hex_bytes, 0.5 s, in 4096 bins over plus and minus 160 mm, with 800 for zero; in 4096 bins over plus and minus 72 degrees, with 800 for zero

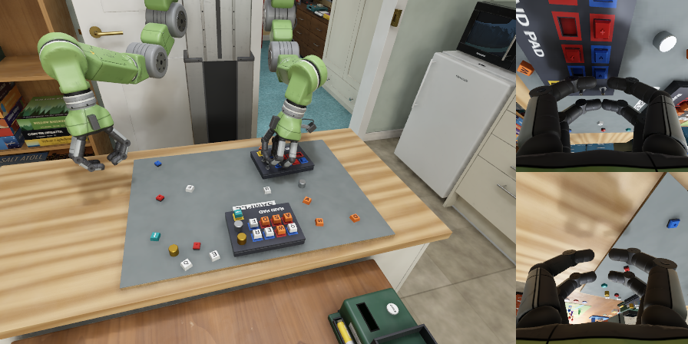R -350 457 571, 17 97 -19, 74 0 68, 17, tips 18 -17 130, 18 17 130, -18 16 131, -18 -16 130. L 62 498 664, -28 95 -16, 35 -6 -93, 13, tips 18 14 131, 18 -15 131, -18 -7 131, -18 7 131. Base. Camera 546, 3 63 78, 100 -4 0

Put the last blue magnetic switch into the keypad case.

8C5ACE89E95C7D8CB3DC1800800800800800800800800800800800800C878C94B17D483570EDC38008188028007FA80280079680780086780A800800800
